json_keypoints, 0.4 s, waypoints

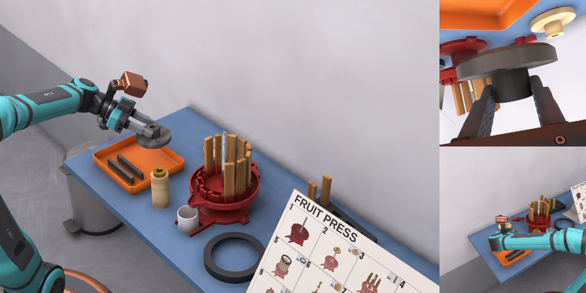R 479 180 140, 77 -48 -42, 53 85 1, 40. Camera 114 -1301 1165, 30 75 -59, 93 -37 0
{"arm": {"points": [385.9, 237.3, 189.8, 462.8, 154.3, 139.7, 494.7, 205.4, 140.2]}}

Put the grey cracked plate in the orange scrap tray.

{"arm": {"points": [376.1, 271.0, 138.2, 450.2, 187.6, 87.3, 479.3, 228.4, 87.5]}}
